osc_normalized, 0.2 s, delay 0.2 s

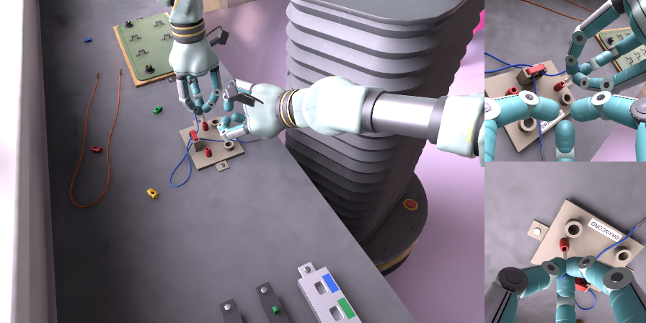R 420 -179 74, 8 4 -100, 39 92 6, 0, tips 0 -6 147, 6 4 147, -8 5 148. L 422 -95 94, 10 -88 -47, -29 -48 83, 13, tips 0 14 132, 13 -7 133, -12 -7 132. Base. Camera 753 303 527, -44 -50 -74, -68 73 -8

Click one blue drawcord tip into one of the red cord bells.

[-0.003, 0.000, -0.035, -0.006, -0.011, 0.000, 1.00, 0.000, 0.000, 0.000, 0.000, 0.000, 0.000, 0.000, 0.000, 0.000, 0.000, 0.000, 0.000, 0.000, 0.000, 0.000, 0.82, 0.000, 0.000, 0.000, 0.000, 0.000, 0.000, 0.000, 0.000, 0.000, 0.000, 0.000, 0.000]
